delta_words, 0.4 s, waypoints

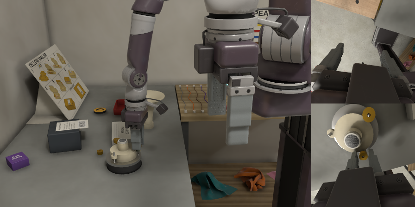R -71 501 954, 0 100 -1, 22 1 98, 28. L 99 204 455, 1 100 0, -9 0 100, 94. Base. Camera 1399, -1 36 93, 100 3 0

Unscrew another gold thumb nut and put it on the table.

R right 1 cw 55 L right 0
